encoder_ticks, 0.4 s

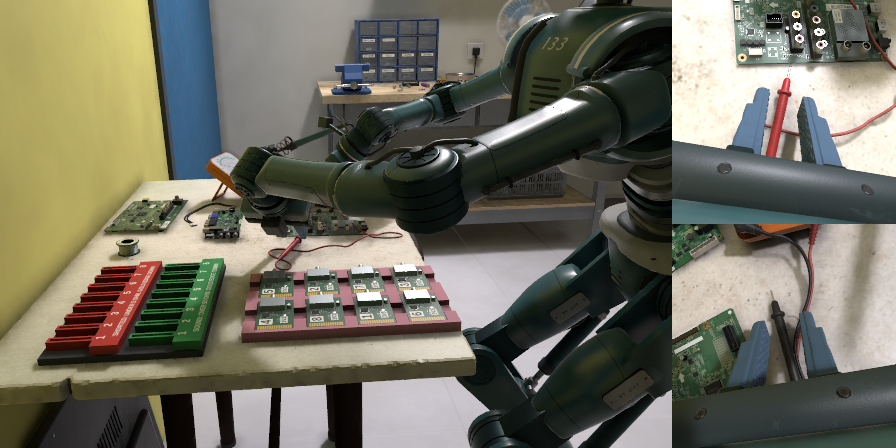R joints 54 53 -71 115 -155 76 76, 531 -242 754, 68 -12 -72, -19 -98 -2, 27. L joints 70 23 -78 66 -66 66 -70, 534 5 754, -13 -70 -70, -98 19 0, 27. Torso joints 249. Base. Camera 378 985 1116, 7 -94 -33, -100 -7 -2
2668,2648,1245,3360,287,2908,2913,27,2843,2315,1162,2804,1296,2795,1251,27,249,0,0,2048

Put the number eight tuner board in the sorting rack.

2706,2656,1272,3386,341,2950,2888,58,2888,2328,1155,2831,1316,2810,1287,58,248,0,0,2048
